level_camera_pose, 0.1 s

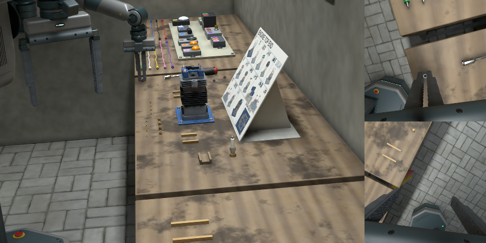R -268 385 1201, 0 100 0, -91 0 -41, 128. L -209 716 2390, 0 100 0, 100 0 -2, 9. Base. Camera 734, -2 36 93, 100 6 0
R433596550500600500409500459128 L448679848500600500600500498009 B500500500

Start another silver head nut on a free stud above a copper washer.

L449672845500600500599500513000
